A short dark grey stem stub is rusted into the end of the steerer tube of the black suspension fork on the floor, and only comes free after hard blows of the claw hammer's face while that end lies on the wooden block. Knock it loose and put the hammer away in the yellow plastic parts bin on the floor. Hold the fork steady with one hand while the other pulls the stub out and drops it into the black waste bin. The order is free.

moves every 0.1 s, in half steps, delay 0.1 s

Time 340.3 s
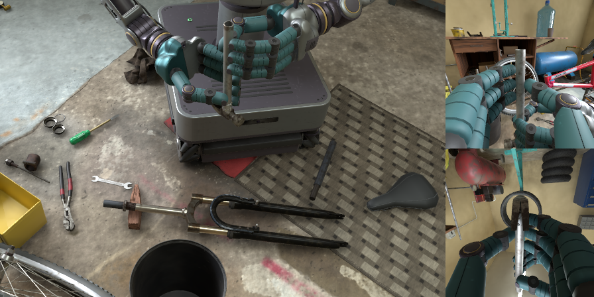C550 R518715478569498428572494569015t500477731i537521734m500520734r463519734e396636585 L520680477417500445445500583016t500524731i537480734m500480734r463480734e664651606

hold
Lt500492497i500506498m500505498r500504499
Lt500501500i500501500m500501500r500501500
Li500499500m500499500r500499500
Lt500501500i500498500m500498500r500498500
Lt500501500i500497500m500497500r500497500
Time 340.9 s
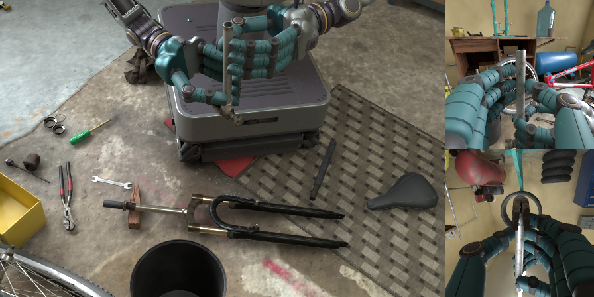C550 R518716478569498428572494569015t500478731i537521734m500520734r463519734e396636585 L520679477417500445445500583019t500527732i537479735m500479735r463480734e664651606

Lt500502500i500497500m500497500r500497500
Lt500509500i500490500m500490500r500490500
Lt500513500i500490500m500489500r500489500
Lt500510500
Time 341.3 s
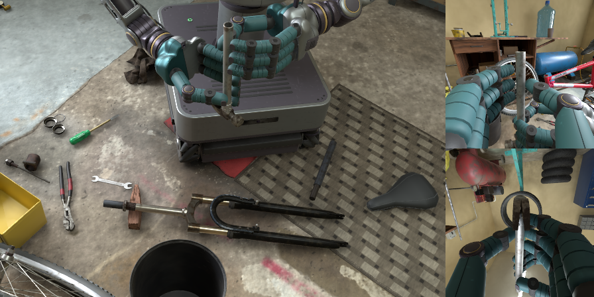C550 R518716478569498427572494569015t500478731i537521734m500520734r463519734e396636585 L520679477417500445445501583026t500529732i537475735m500475735r463476734e664651606

Lt500503500
hold
hold
L510498508t500505500i500493500m500494500r500493500
L527498520t500508500i500491500m500491500r500491500
